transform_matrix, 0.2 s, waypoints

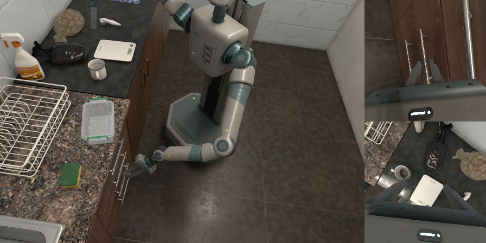R 563 -383 656, 20 -7 -98, -34 -94 0, 128. L 760 178 52, 67 -30 -67, 49 -50 71, 28. Camera 978 792 1424, -41 -43 -80, -78 62 7
right matrix: 0.920 -0.340 0.196 0.563 -0.333 -0.940 -0.070 -0.383 0.208 -0.001 -0.978 0.656; gripper: 0.128
left matrix: 0.549 0.494 0.674 0.760 0.815 -0.496 -0.300 0.178 0.185 0.714 -0.675 0.052; gripper: 0.028

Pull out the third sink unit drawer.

right matrix: 0.920 -0.340 0.196 0.562 -0.333 -0.940 -0.071 -0.383 0.209 0.000 -0.978 0.656
left matrix: 0.549 0.495 0.673 0.778 0.815 -0.496 -0.300 0.170 0.185 0.713 -0.676 0.035
